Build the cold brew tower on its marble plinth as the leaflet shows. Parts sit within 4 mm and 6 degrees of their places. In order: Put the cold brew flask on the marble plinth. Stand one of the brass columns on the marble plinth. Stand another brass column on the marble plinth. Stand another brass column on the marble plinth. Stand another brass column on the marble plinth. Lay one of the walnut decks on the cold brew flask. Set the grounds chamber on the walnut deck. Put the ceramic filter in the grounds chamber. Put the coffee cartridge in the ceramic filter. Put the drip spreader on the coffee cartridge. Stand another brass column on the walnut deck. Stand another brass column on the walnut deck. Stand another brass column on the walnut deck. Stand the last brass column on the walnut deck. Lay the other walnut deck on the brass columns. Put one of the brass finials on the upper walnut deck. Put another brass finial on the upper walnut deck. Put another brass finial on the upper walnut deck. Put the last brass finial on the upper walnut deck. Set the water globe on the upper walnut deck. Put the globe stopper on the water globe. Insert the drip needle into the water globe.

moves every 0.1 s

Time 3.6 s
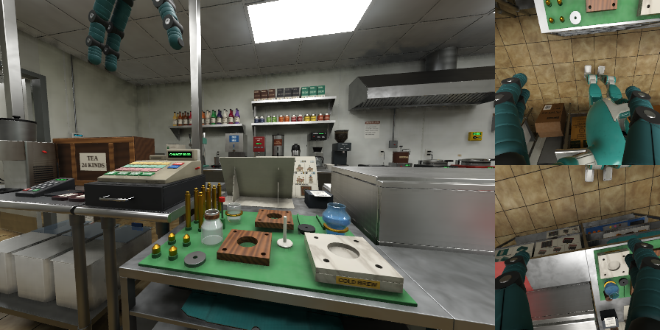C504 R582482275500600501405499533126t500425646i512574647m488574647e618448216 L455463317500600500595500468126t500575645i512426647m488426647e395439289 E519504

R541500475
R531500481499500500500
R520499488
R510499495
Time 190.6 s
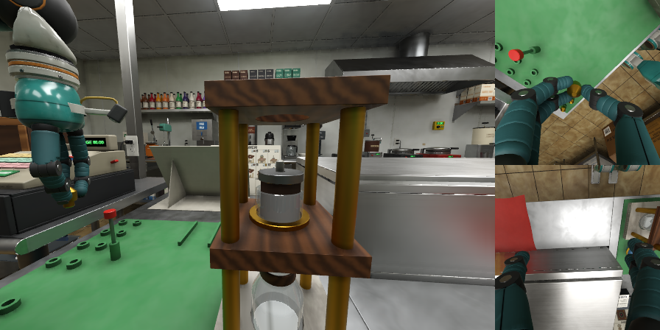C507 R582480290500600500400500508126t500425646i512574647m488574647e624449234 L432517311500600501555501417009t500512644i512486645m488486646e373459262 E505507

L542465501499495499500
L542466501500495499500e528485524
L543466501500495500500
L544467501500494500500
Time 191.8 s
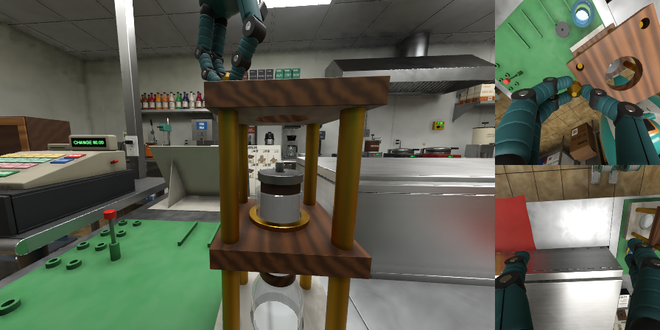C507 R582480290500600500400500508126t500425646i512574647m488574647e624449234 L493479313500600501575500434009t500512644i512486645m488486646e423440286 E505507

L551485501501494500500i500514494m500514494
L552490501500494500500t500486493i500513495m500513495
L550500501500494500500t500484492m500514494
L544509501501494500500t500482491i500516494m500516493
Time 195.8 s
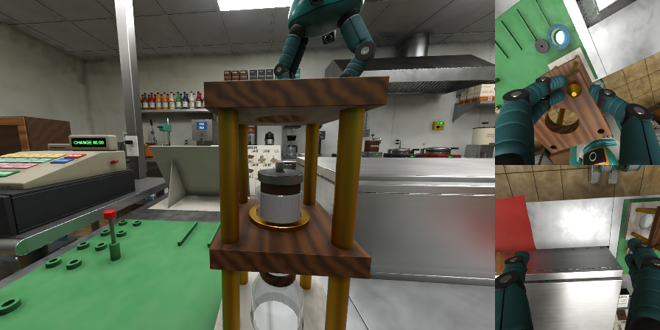C507 R582480290500600500400500508126t500425646i512574647m488574647e624449234 L521486313500600501582501443032t500524645i512477647m488474646e453442287 E505507

L500489500t500503500i500497500m500495500
L499478500m500499500
L497470499500499500500m500502500
L487474498500495500500
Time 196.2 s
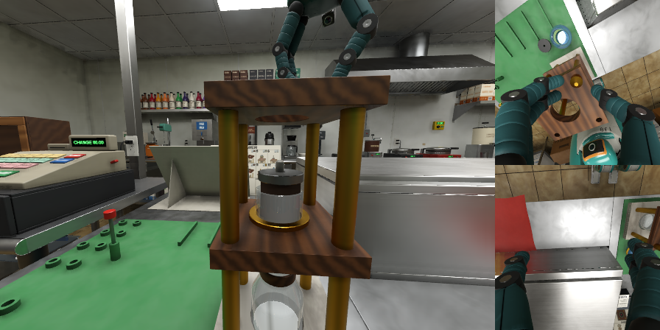C507 R582480290500600500400500508126t500425646i512574647m488574647e624449234 L520477313500600502583501444037t500527645i512474647m488471647e454438285 E505507

L473485496500490500500
L461497495500486500500
L453505494499483500500m500501500
L450512493499482500500
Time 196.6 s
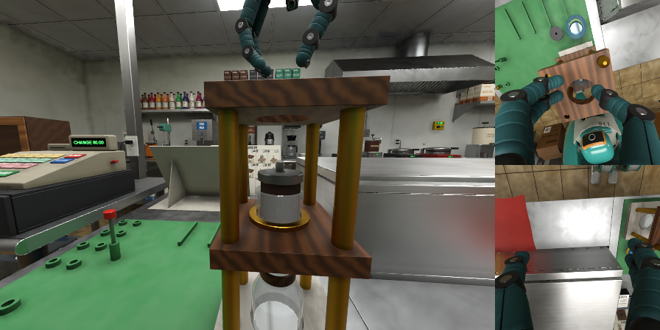C507 R582480290500600500400500508126t500425646i512574647m488574647e624449234 L505475311500600502592501461037t500527645i512474647m488473647e438436285 E505507

L451516493499482500500
L451519493499482500500
L451521493499481500500e450505490
L451523493499482500500
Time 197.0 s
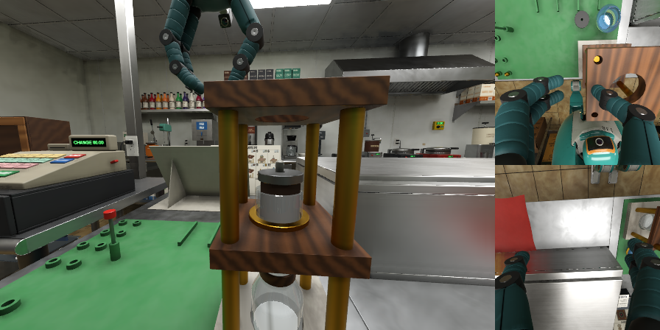C507 R582480290500600500400500508126t500425646i512574647m488574647e624449234 L483483308500600501599500488036t500527645i512474647m488474647e414439283 E505507

L451523494499482500500
L452525494500482501500
L454526494500483501500
L454528494499483500500
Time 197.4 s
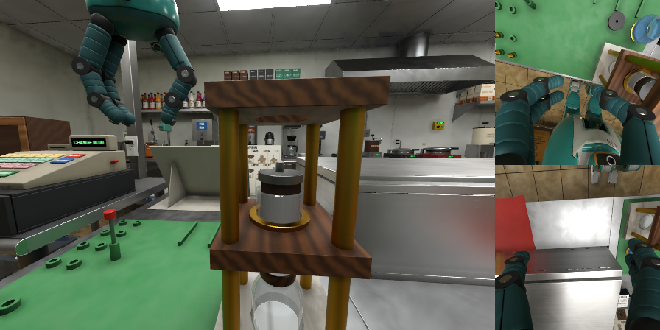C507 R582480290500600500400500508126t500425646i512574647m488574647e624449234 L462494305499600501599500515036t500527645i512474647m488474647e394444276 E505507

L454528494499483500500
L455529494500484500500e466510473
L456530494500484500500e468510471
L457531494500484500500e470511470
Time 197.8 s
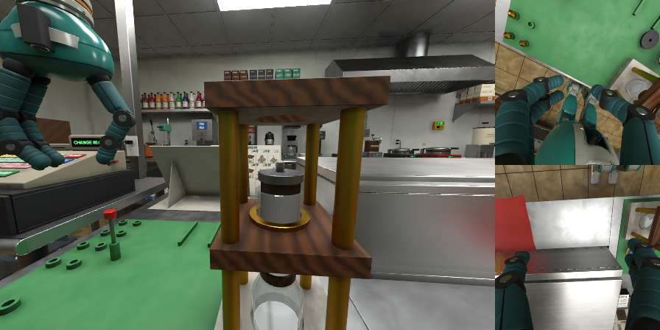C507 R582480290500600500400500508126t500425646i512574647m488574647e624449234 L442507302500600501592500540036t500527645i512474647m488474647e378449264 E505507

L457533494500484500500e474510470
L458534494500485500500
L459535495500485500500
L461536495500485500500
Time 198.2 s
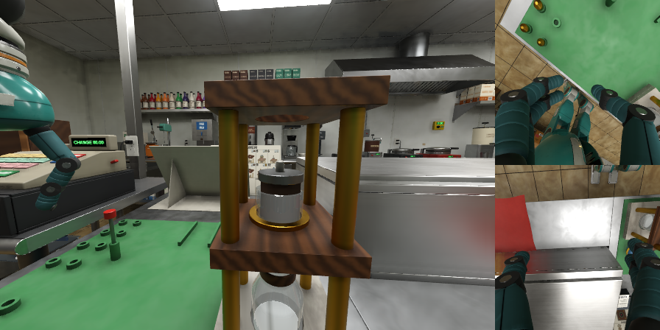C507 R582480290500600500400500508126t500425646i512574647m488574647e624449234 L423522299500600500580500560036t500527645i512474647m488474647e368454251 E505507

L462538495500486500500
L463539495500487500500
L465540495500487500500
L469541496500488500500
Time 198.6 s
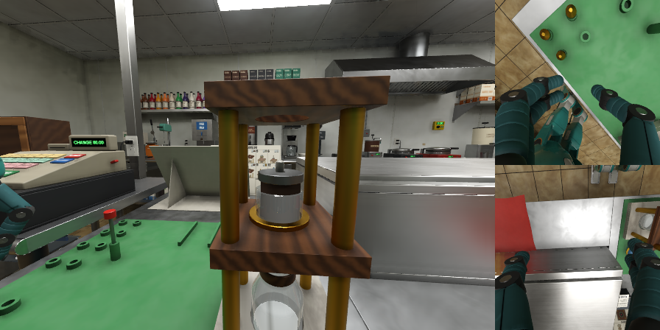C507 R582480290500600500400500508126t500425646i512574647m488574647e624449234 L407539297500600500566500575036t500527645i512474647m488474647e363457242 E505507

L473540496500490500500
L482531498500493500500
L490521499
L497511500501499500500
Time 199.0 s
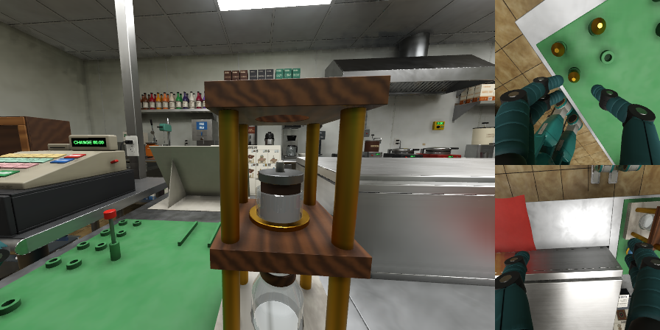C507 R582480290500600500400500508126t500425646i512574647m488574647e624449234 L399553296500600500557500582036t500527645i512474647m488474647e361460241 E505507

hold
L500500499
hold
hold
